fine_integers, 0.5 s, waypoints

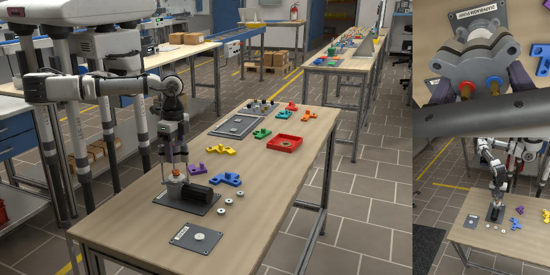R 581 -92 155, -1 -1 -100, -22 98 -1, 58. Base. Camera 1315 -788 628, -60 70 -39, 76 64 -4
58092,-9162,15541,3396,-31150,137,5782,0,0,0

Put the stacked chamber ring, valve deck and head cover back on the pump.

58100,-9163,14322,3399,-31145,132,4780,-2,-13,0
